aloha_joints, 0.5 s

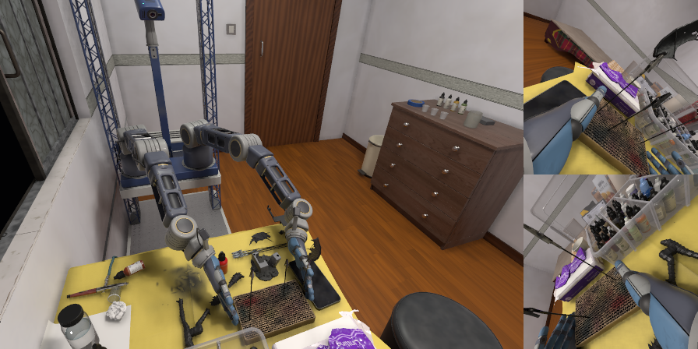R joints -14 70 -6 42 81 25 28, 997 140 793, 33 94 -14, 76 -35 -56, 24, tips 47 87 62, 22 118 84, 4 129 86, -15 122 82. L joints 24 73 11 43 83 42 -7, 994 245 788, 44 -89 -8, -83 -44 35, 23, tips 46 -87 62, 22 -118 85, 3 -129 86, -15 -121 82. Torso joints 327. Camera 1423 0 1393, -79 31 -52, 33 94 4
[0.420, 1.281, 0.184, 0.748, 1.456, 0.733, -0.128, 0.29, 0.046, -0.087, 0.062, 0.022, -0.118, 0.085, 0.003, -0.129, 0.086, -0.015, -0.121, 0.082, -0.246, 1.220, -0.110, 0.739, 1.413, 0.444, 0.484, 0.29, 0.047, 0.087, 0.062, 0.022, 0.118, 0.084, 0.004, 0.129, 0.086, -0.015, 0.122, 0.082, 0.327]

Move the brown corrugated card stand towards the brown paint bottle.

[0.417, 1.272, 0.193, 0.772, 1.466, 0.722, -0.148, 0.29, 0.046, -0.087, 0.062, 0.022, -0.120, 0.081, 0.004, -0.128, 0.087, -0.015, -0.121, 0.082, -0.255, 1.226, -0.115, 0.730, 1.407, 0.439, 0.498, 0.30, 0.046, 0.087, 0.062, 0.022, 0.120, 0.081, 0.004, 0.128, 0.086, -0.015, 0.121, 0.082, 0.327]
